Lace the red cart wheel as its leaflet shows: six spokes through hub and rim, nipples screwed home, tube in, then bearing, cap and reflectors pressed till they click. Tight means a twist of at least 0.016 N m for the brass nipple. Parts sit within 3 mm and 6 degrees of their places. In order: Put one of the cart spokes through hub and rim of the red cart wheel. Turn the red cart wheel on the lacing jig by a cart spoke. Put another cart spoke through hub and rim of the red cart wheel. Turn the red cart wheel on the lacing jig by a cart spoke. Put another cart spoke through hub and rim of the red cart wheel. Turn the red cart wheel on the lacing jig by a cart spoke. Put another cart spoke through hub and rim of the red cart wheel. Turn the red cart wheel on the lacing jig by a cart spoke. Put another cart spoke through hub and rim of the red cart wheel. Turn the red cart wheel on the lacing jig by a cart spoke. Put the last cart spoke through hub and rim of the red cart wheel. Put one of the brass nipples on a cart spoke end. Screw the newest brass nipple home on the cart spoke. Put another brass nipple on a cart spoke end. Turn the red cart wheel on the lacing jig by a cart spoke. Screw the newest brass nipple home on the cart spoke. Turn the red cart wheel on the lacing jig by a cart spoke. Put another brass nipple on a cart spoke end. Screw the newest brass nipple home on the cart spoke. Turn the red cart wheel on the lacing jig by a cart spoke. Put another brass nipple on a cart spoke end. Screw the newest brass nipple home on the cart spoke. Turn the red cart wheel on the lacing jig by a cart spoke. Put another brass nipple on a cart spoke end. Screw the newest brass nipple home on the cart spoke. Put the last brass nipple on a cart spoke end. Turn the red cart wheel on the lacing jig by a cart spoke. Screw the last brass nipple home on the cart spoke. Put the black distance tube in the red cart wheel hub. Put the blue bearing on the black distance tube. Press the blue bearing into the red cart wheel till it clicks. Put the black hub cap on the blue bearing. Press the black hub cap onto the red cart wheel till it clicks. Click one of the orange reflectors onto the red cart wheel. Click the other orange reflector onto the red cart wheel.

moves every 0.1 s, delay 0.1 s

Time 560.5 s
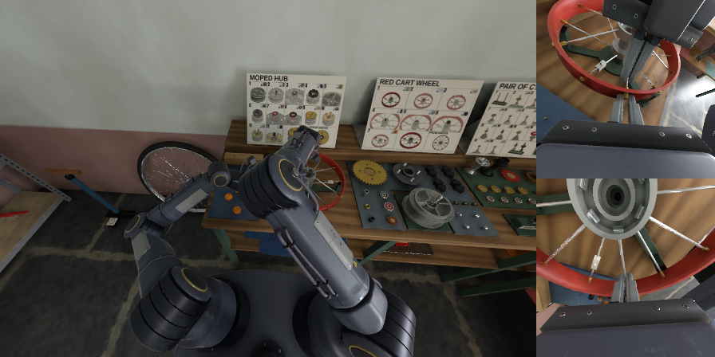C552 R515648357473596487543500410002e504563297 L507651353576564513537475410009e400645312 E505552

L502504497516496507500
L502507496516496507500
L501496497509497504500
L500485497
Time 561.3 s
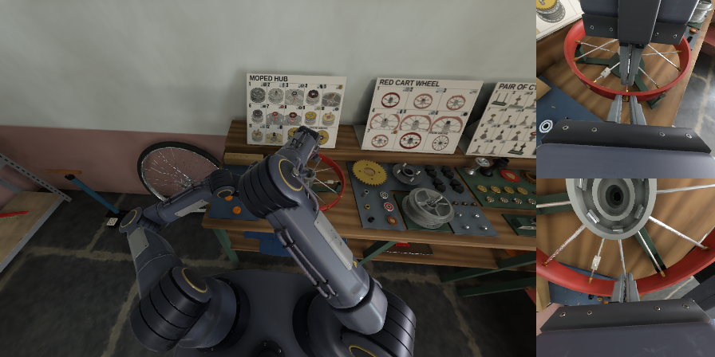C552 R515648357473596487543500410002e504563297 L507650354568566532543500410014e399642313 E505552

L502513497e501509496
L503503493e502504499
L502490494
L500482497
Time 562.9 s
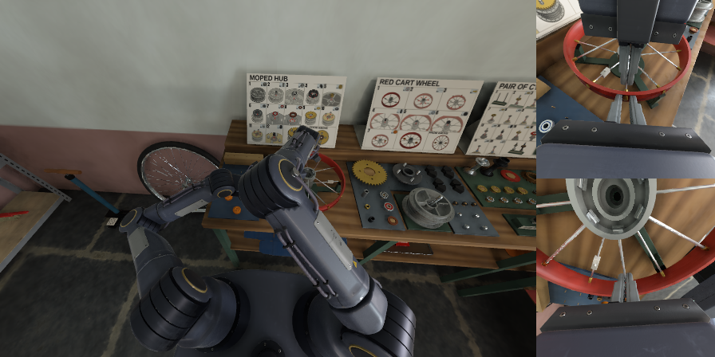C552 R515649358474596488543500410002e503564297 L507650354568566532543500410014e398641313 E505552

L503514497
L503503493
L502490494
L501482497
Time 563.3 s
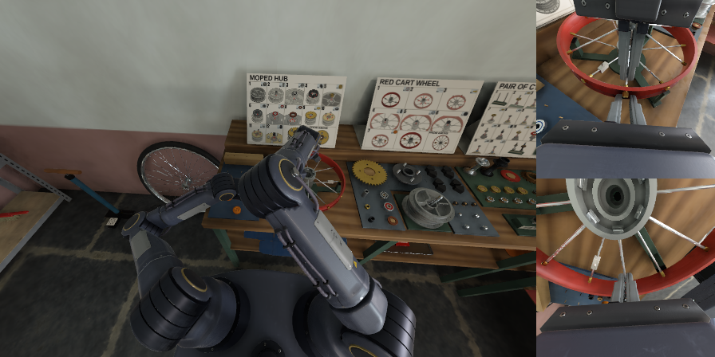C552 R515648357473595487543500410002e504563297 L507652353568566533544500410014e399643312 E505552

L499485501
L498494504
L499508504e500508496
L501517500e503514494
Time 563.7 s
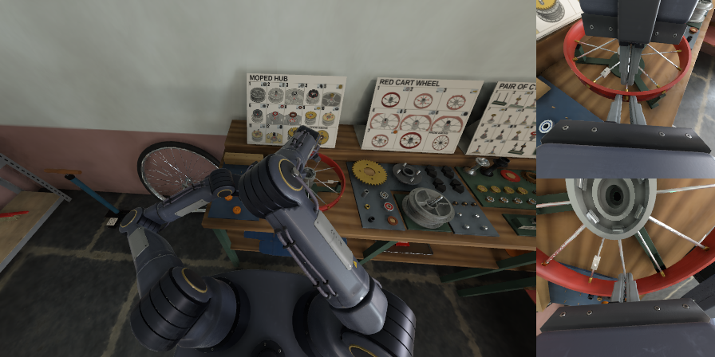C552 R515649357473596487543500410002e503564297 L507650354568566532543500410014e399641313 E505552

L503514497
L503503494
L502490494
L500482496
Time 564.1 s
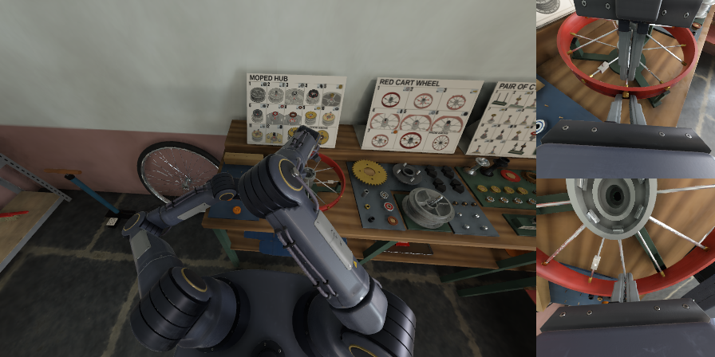C552 R515648357473595487543500410002e504563297 L507652353568566532544500410014e399643312 E505552

L499485501
L498495504
L499508504e501509496
L501517501
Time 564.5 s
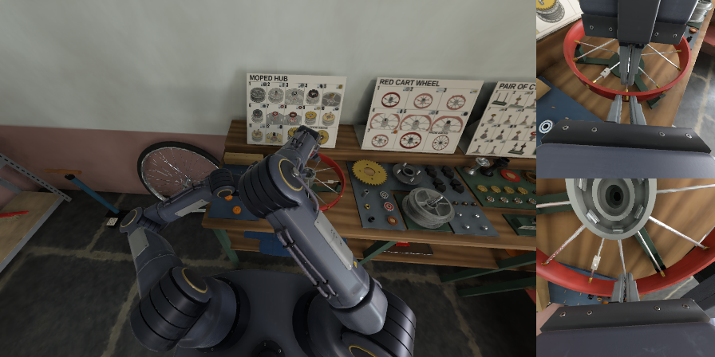C552 R515649357473596487543500410002e504564297 L507650354568566532543500410014e399642313 E505552

L502513497
L503503494
L502490494
L501482497
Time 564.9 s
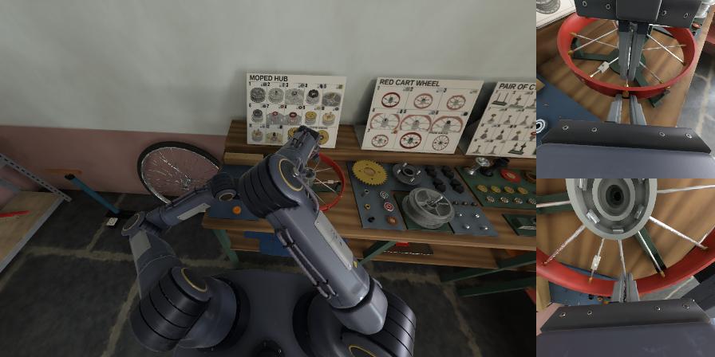C552 R515648357473595487543500410002e504563297 L507652353568566533544500410014e399643312 E505552

L499485500
L498495504
L499509505e500508496
L501517501e502514494
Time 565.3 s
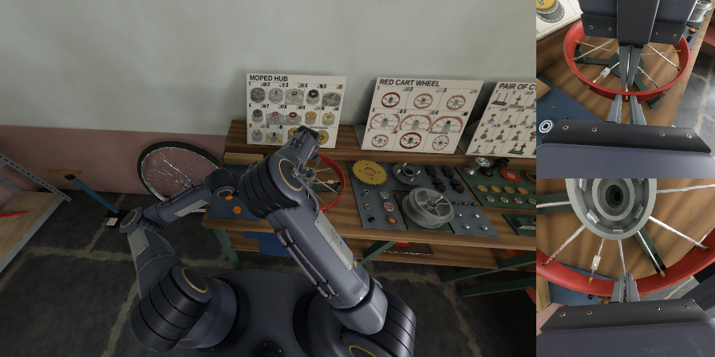C552 R515649357473595487543500410002e504564298 L507649354568566532543500410014e399642313 E505552

L502513497e501511495
L503503493e502503500
L502490494e502494505
L500482497e501489507
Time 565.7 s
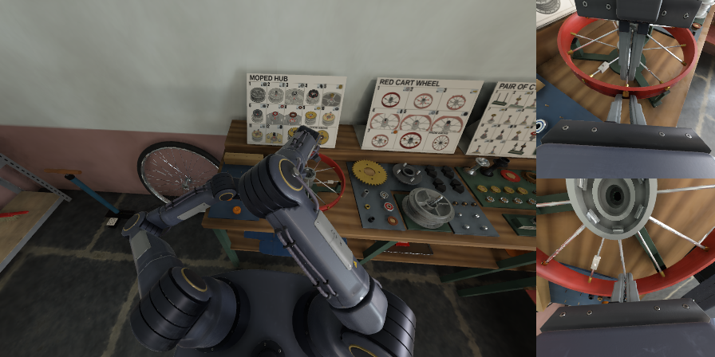C552 R515648357473595487543500410002e504563297 L507652353568566533544500410014e399643312 E505552

L499484501e500491505
L499495504
L499509504
L501517501
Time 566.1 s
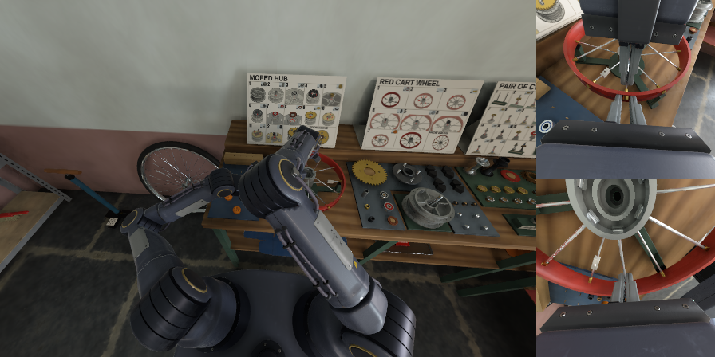C552 R515648357473596487543500410002e504563297 L507650354568566532543500410014e399642313 E505552

L502513497
L503503494
L502490494e502496504
L500482497e502492506
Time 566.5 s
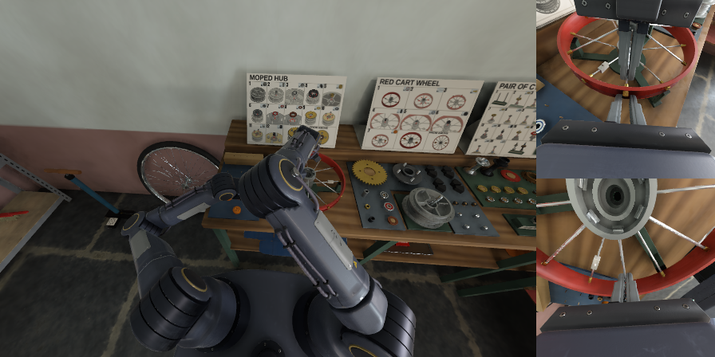C552 R515648357473595487543500410002e504563297 L507653353568566532543500410014e399643312 E505552

L499485500
L499495503
L499508505
L500516502
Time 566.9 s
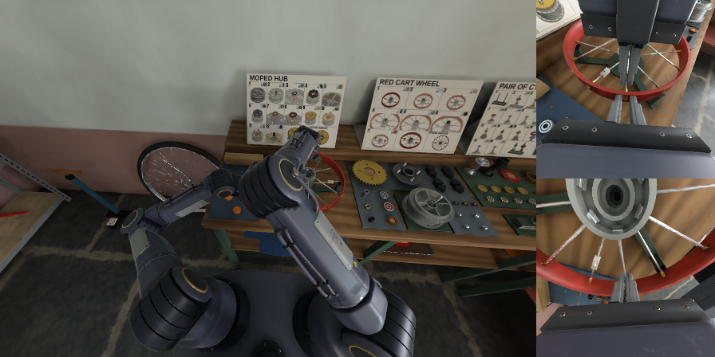C552 R515648357473595487543500410002e504564298 L507649354568566532543500410013e399642313 E505552

L501510498
L501501497
L502497497
R499499498500500500500
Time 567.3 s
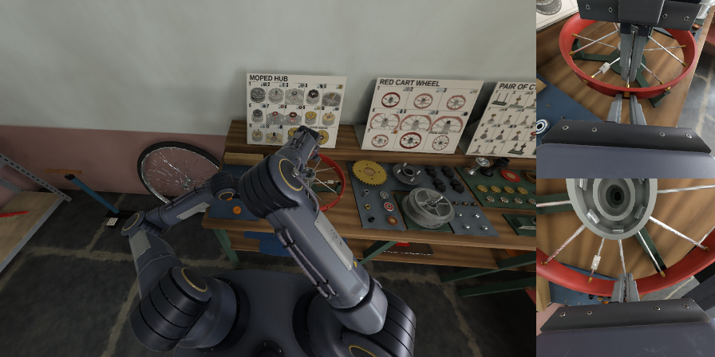C552 R515648357473595487543500410002e504563297 L507652353568566532543500410013e399643312 E505552

hold
hold
L501501497
L502502495
L501493496
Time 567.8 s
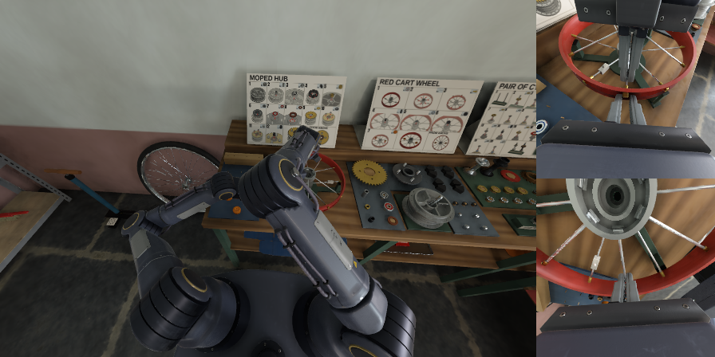C552 R515648357473595487543500410002e504563297 L507653353568566533543500410014e399644312 E505552

R499499499 L500484497e502492506
L499485501e502494505
L498496504
L499509504
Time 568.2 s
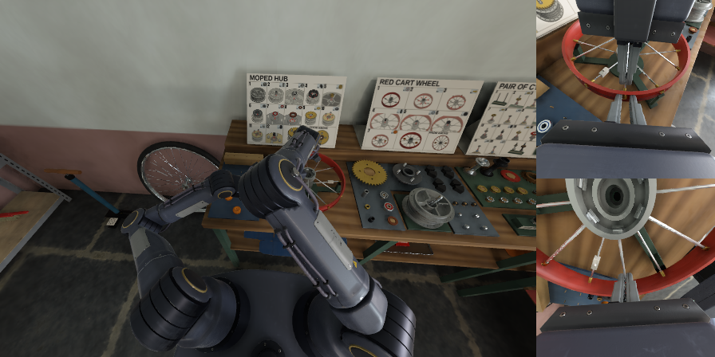C552 R515648357473595487543500410002e503563297 L507649354568566532543500410013e399641313 E505552

L501516500
L503513497
L503503494
L502490494
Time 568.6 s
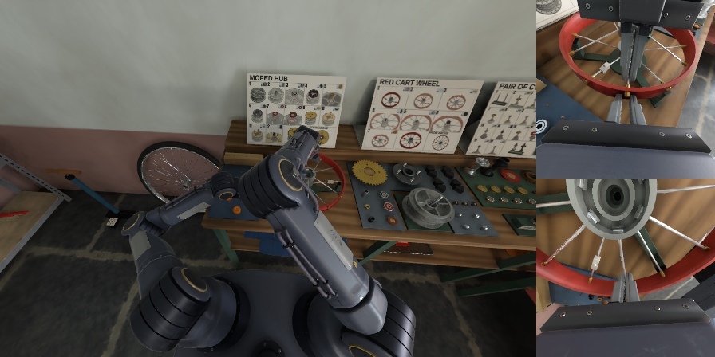C552 R515648357473595487543500410002e504563297 L507653353568566532543500410013e399644312 E505552

L500482497e502490507
L500483501e502493505
L499494504
L499509504
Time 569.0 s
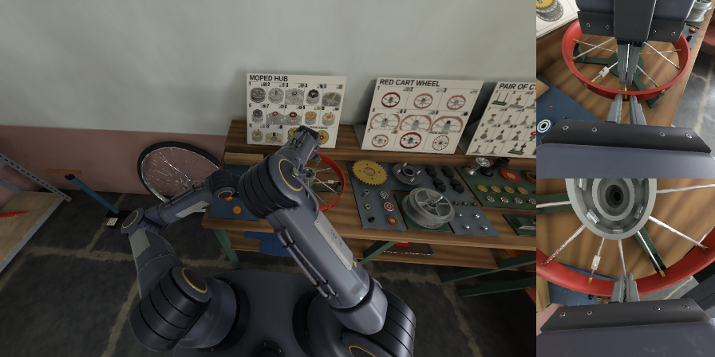C552 R515649357473596487543500410002e503564298 L507649354568566532543500410013e399641313 E505552

L501517501
L502512497
L503503493
L502490494e502497504
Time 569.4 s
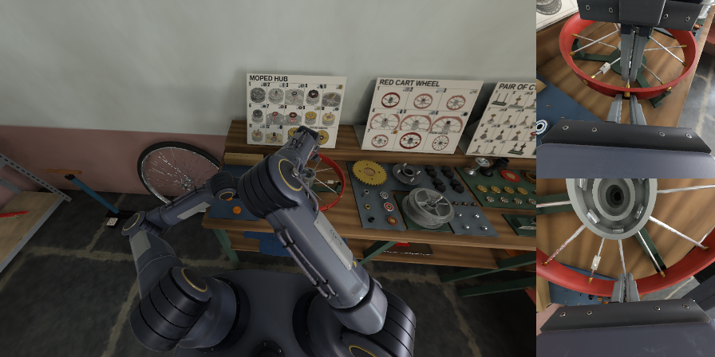C552 R515649357473595487543500410002e504564298 L507653353568566532543500410013e399644312 E505552

L500482497e502491507
L499484501e500492505
L498495504
L499509504
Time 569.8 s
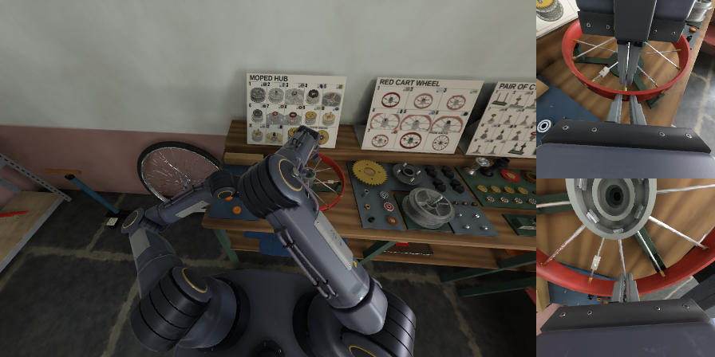C552 R515648357473596487543500410002e503564297 L507648353568566532543500410013e399641313 E505552

L501516501
L502511498497501500500
L503500497495501499500
L501494497
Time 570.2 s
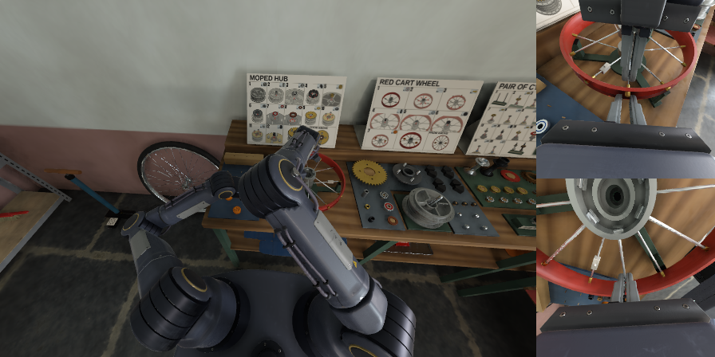C552 R515648357473595487543500410002e504564297 L507652354569566530542497409013e399643312 E505552

hold
L501499498
L501500498500500500497
L501499499500500499506
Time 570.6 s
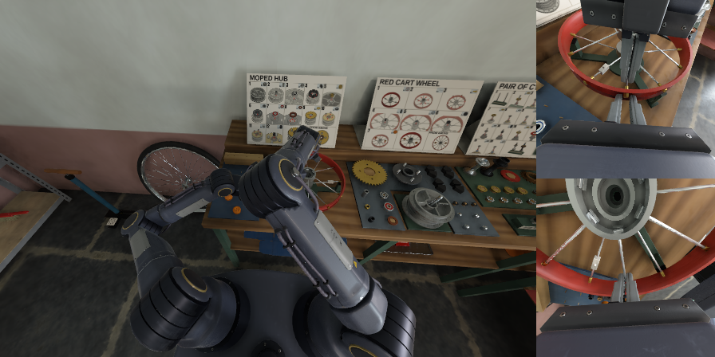C552 R515648357473595487543500410002e504563297 L507651353569566529542495410013e399643312 E505552

hold
L500499499500500500500
L500500499500500501506
L501500499500500500506
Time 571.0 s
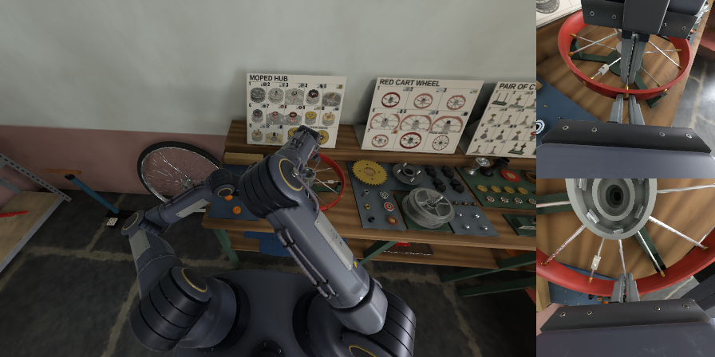C552 R515648357473595487543500410002e504563297 L507651353569566529542495410009e399643312 E505552

L501500499500500500506
hold
hold
hold
L501499499501500501500
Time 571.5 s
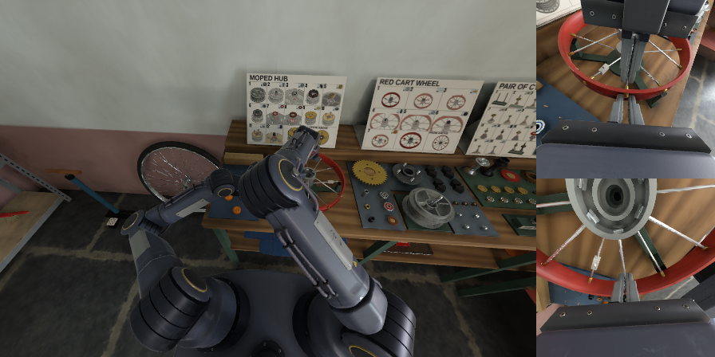C552 R515648357473596487543500410002e504564297 L507651353569566529542495410009e399643312 E505552

L500499499507498503500e502500501
L500499499514497506506
L500500500517496508500
L500500500517496509500e506497507
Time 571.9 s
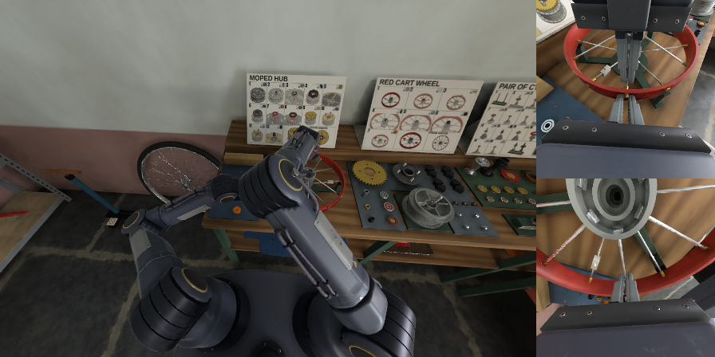C552 R515649357474596487543500410002e503564297 L507651354562565543546514412009e399642314 E505552

L500499500517495509500
L500499499516496508500
L501499499510498504500
hold
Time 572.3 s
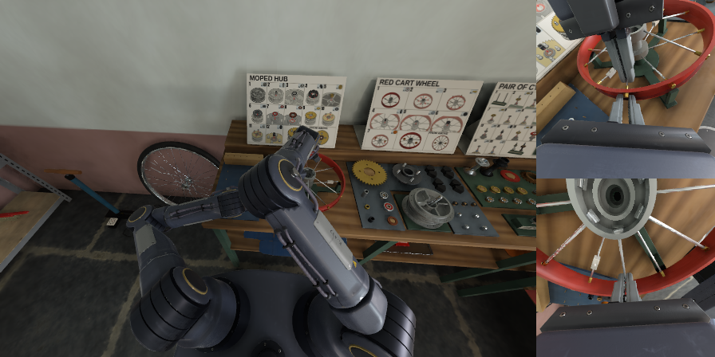C552 R515649357474596487543500410002e503564297 L507652354553560560548537420009e402642316 E505552

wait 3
L501499498500500500515
L501499498500500500509
hold
hold
L500499499
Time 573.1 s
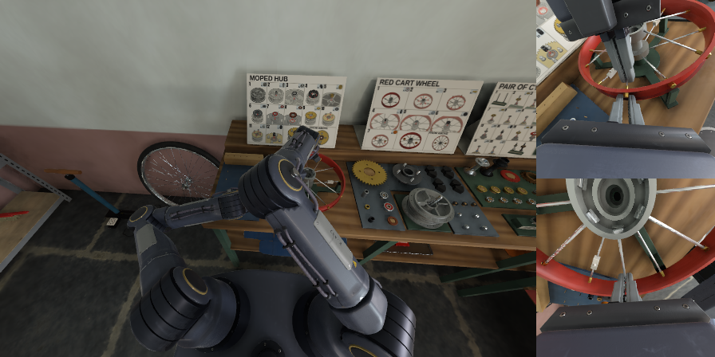C552 R515649357473596487543500410002e503564297 L507651354553560560548537420022e402642316 E505552

hold
hold
hold
R499499498495501498500 L495498497499499499500
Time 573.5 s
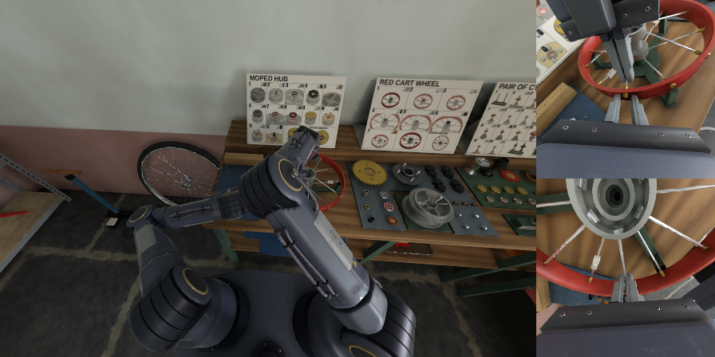C552 R515649357474596486543499410002e503564297 L506651354553560560548536420018e402642316 E505552

R500499498487504494500 L486495493497497498500
R500499498481505492500 L482492494492493493500
R500499497479506491500 L485490499485487486500e494513487
R500499498483505493500 L489489504480482482500e502518492
